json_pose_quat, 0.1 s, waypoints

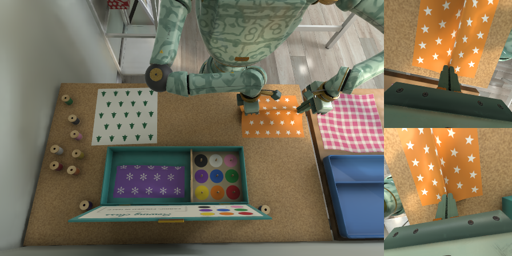R 384 10 49, 0 20 -98, 100 3 1, 2. L 381 219 49, 0 -22 -98, -100 -2 0, 2. Base. Camera 775 -238 842, -37 3 -93, 1 100 3
{"right": {"position": [0.384, 0.010, 0.049], "rotation": [0.071, -0.692, -0.715, -0.075], "gripper": 0.002}, "left": {"position": [0.381, 0.219, 0.049], "rotation": [0.077, 0.709, -0.697, 0.078], "gripper": 0.002}, "base": [0.000, 0.000, 0.000]}

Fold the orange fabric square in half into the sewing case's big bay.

{"right": {"position": [0.386, 0.009, 0.109], "rotation": [0.071, -0.693, -0.714, -0.074], "gripper": 0.004}, "left": {"position": [0.382, 0.218, 0.110], "rotation": [0.076, 0.708, -0.698, 0.079]}}
